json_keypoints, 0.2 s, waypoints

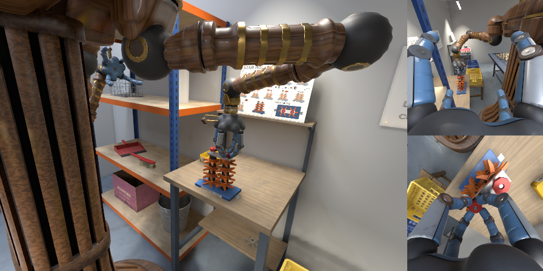R 465 -243 195, -1 0 -100, 100 -3 -1, 26, tips 0 -23 178, 23 -5 177, 6 23 178, -22 5 177. L 300 303 550, -6 -100 4, -74 7 67, 195, tips 0 110 179, 110 0 179, 0 -110 179, -110 0 179. Base. Camera -200 -653 495, 74 61 -28, 65 -76 4
{"right": {"points": [465.9, -242.4, 314.6, 441.8, -242.0, 194.8, 488.0, -243.2, 194.4], "thumb": [0.0, -23.1, 177.6], "index": [23.0, -5.2, 177.5], "middle": [5.7, 22.7, 177.7], "ring": [-21.7, 5.2, 177.2]}, "left": {"points": [307.0, 422.6, 544.7, 221.1, 310.5, 622.5, 379.6, 295.3, 477.4], "thumb": [0.0, 109.7, 178.8], "index": [109.8, 0.0, 178.8], "middle": [0.0, -109.7, 178.9], "ring": [-109.8, 0.0, 178.8]}, "base": [0.0, 0.0, 0.000]}

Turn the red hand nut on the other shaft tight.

{"right": {"points": [465.7, -241.6, 316.6, 449.7, -238.2, 196.7, 480.6, -244.8, 196.5], "thumb": [0.0, -3.1, 165.9], "index": [-7.0, 6.8, 158.5], "middle": [-5.7, -7.1, 158.7], "ring": [5.3, -6.7, 159.7]}, "left": {"points": [306.7, 422.8, 544.3, 220.7, 310.8, 622.2, 379.3, 295.5, 477.1]}, "base": [-0.1, -0.3, 0.000]}
